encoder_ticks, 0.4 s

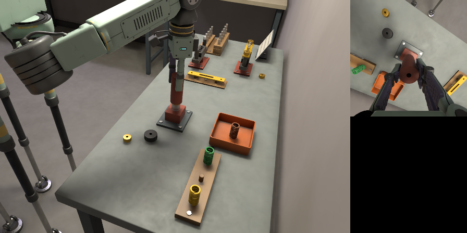R joints 55 107 -70 102 -69 105 -149, 685 -4 998, 0 0 -100, -37 93 0, 36. Torso joints 605. Base. Camera 799 -657 1394, -13 77 -63, 98 21 5
2669,3264,1247,3205,1264,3242,354,36,605,0,0,2048

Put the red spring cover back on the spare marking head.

2672,3254,1239,3218,1255,3232,358,0,605,0,0,2048
